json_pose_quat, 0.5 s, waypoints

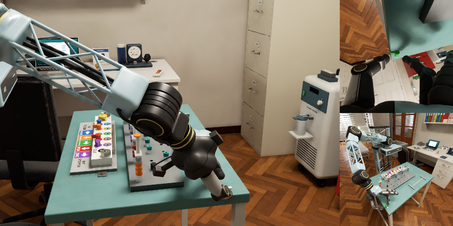R 704 -574 34, 60 19 -78, 12 94 32, 34, tips 0 -30 176, 30 125 156, 0 27 178, -30 125 156. Camera 395 -1228 466, 25 91 -34, 96 -27 -1
{"arm": {"position": [0.704, -0.574, 0.034], "rotation": [0.303, 0.105, 0.937, 0.136], "gripper": 0.034, "thumb": [0.000, -0.030, 0.176], "index": [0.030, 0.125, 0.156], "middle": [0.000, 0.027, 0.178], "ring": [-0.030, 0.125, 0.156]}}

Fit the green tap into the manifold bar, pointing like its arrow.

{"arm": {"position": [0.704, -0.573, 0.019], "rotation": [0.303, 0.101, 0.938, 0.137], "gripper": 0.035, "index": [0.030, 0.126, 0.157]}}
